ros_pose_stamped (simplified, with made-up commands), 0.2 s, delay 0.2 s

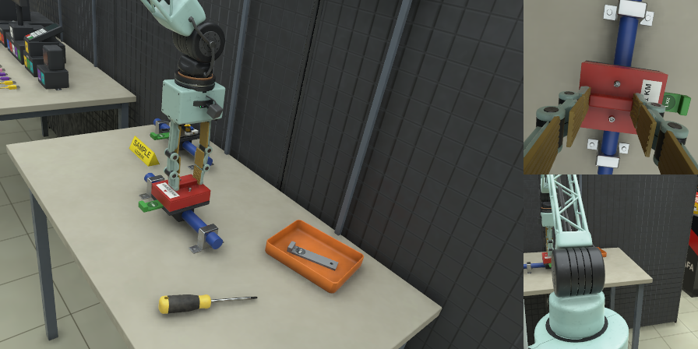R 848 -310 122, 0 0 -100, -94 35 0, 57. Base. Camera 87 -854 651, 81 36 -47, 48 -86 16
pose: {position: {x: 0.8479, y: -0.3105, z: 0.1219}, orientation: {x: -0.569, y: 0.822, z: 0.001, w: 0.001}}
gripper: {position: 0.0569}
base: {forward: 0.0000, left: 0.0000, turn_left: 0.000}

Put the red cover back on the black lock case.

pose: {position: {x: 0.8479, y: -0.3105, z: 0.1209}, orientation: {x: -0.571, y: 0.821, z: 0.001, w: 0.001}}
gripper: {position: 0.0742}
base: {forward: 0.0001, left: 0.0002, turn_left: 0.000}
